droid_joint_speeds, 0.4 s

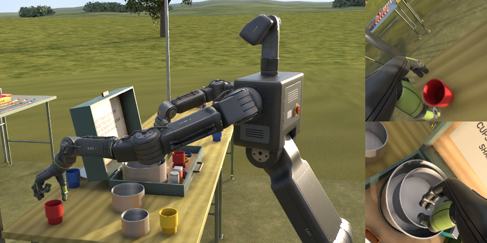R joints 83 10 -97 81 65 -60 42, 520 59 116, -12 -13 -98, 81 57 -17, 12, tips 15 33 124, 23 60 125, 6 60 125, -10 41 62, -22 39 56. L joints 61 54 -60 54 60 -49 23, 615 530 100, 0 0 -100, -94 -35 0, 76, tips 15 -1 124, 24 -92 126, 6 -92 125, -10 -40 66, -21 -39 59. Torso joints 443. Base. Camera -430 1301 668, 52 -82 -24, -85 -53 -2

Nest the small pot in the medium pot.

[0.03, -0.05, -0.05, -0.03, 0.00, 0.07, 0.06, 0.88, 0.000, 0.000, 0.000, 0.000, 0.000, 0.000, 0.000, 0.000, 0.000, 0.000, 0.000, 0.006, 0.002, -0.001, 0.007, 0.00, 0.00, 0.00, 0.00, 0.00, 0.00, -0.01, 0.22, 0.000, 0.000, 0.000, 0.000, 0.000, 0.000, 0.000, 0.000, 0.000, 0.000, 0.000, 0.000, 0.000, 0.000, 0.000, -0.001, 0.000, 0.000, 0.000]
